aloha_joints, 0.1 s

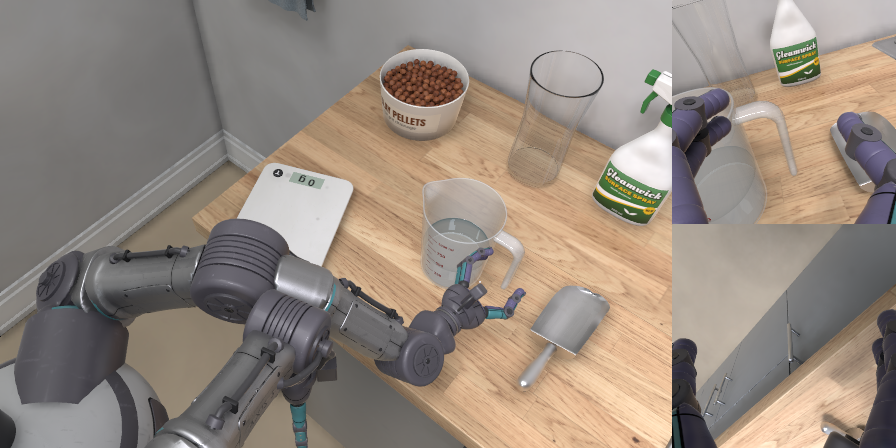R joints 148 -7 55 87 -23 -70 -30, 272 48 177, 0 0 -100, 0 100 0, 83, tips 0 -50 96, 8 49 97, -8 49 97. L joints 126 -12 7 78 66 60 31, 532 194 174, 78 62 -9, 57 -76 -31, 52, tips 0 32 96, 8 -31 97, -8 -31 97. Torso joints 336. Camera 307 -196 838, 2 59 -81, 100 -7 -2
[2.195, -0.216, 0.131, 1.369, 1.160, 1.040, 0.538, 0.63, 0.000, 0.032, 0.096, 0.008, -0.031, 0.097, -0.008, -0.031, 0.097, 2.590, -0.117, 0.961, 1.518, -0.407, -1.227, -0.516, 1.00, 0.000, -0.050, 0.096, 0.008, 0.049, 0.097, -0.008, 0.049, 0.097, 0.336]

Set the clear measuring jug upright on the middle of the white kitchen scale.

[2.203, -0.215, 0.132, 1.368, 1.165, 1.036, 0.528, 0.63, 0.000, 0.032, 0.096, 0.008, -0.032, 0.097, -0.008, -0.032, 0.097, 2.595, -0.115, 0.967, 1.512, -0.405, -1.239, -0.516, 1.00, 0.000, -0.050, 0.096, 0.008, 0.049, 0.097, -0.008, 0.049, 0.097, 0.312]
